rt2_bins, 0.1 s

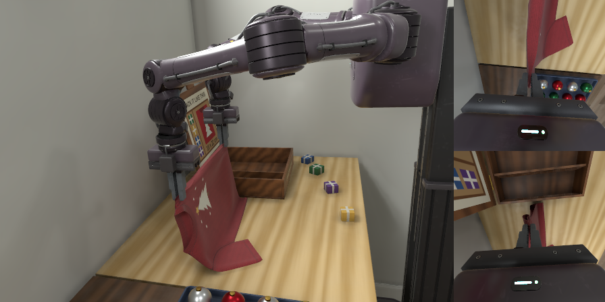R 537 -52 219, -1 0 -100, -100 -1 1, 4. L 538 338 220, 0 0 -100, -100 0 0, 7. Base. Camera 184 1066 604, 28 -90 -33, -96 -27 -8

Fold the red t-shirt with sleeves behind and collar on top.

0 132 128 137 128 128 128 242 133 128 137 128 128 128 240 128 128 128
